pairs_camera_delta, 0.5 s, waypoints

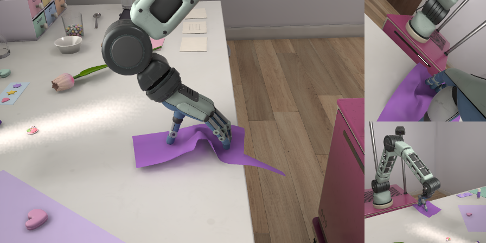R 29 32 753, 6 86 50, 100 -3 -6, 81, tips 13 -11 103, 18 89 104, 3 90 105, -11 90 103, -24 88 85. Camera 1182, -4 -84 -54

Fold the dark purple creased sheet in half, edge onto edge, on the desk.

position x=-3 y=+4 z=+2 rotation rx=+0.4 ry=+2.3 rz=+1.8 grip=-10 thumb thumb_x=+0 thumb_y=+5 thumb_z=+2 index index_x=-1 index_y=+1 index_z=+0 middle middle_x=+0 middle_y=-5 middle_z=+1 ring ring_x=+0 ring_y=+0 ring_z=+0 little little_x=+1 little_y=-1 little_z=+0
